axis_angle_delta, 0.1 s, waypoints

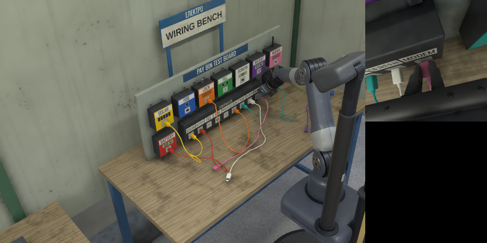R 631 -212 62, 57 1 -82, 2 -100 0, 17. Base. Camera -602 1150 1242, 67 -46 -58, -62 -78 -8

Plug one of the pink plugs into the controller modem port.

position: 1.4 0.0 0.1; rotation: -0.07 -0.98 -0.16 1.7; gripper: 0.0
base: 0.1 0.0 0.1
